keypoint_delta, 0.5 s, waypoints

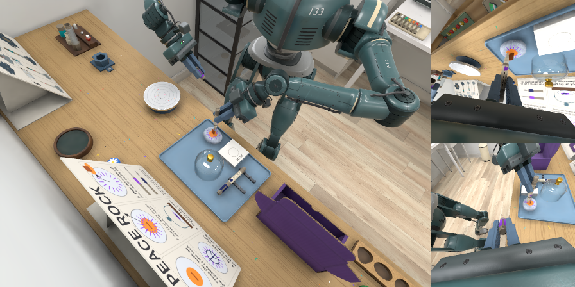R 6 603 629, 67 62 -40, -44 -10 -89, 14. L 71 635 476, -70 71 -8, 11 -1 -99, 12. Base. Camera 743, 9 86 51, 100 -10 0

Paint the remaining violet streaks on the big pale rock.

R504498533497470453502477482 L500504512499499512501499487 B500500500
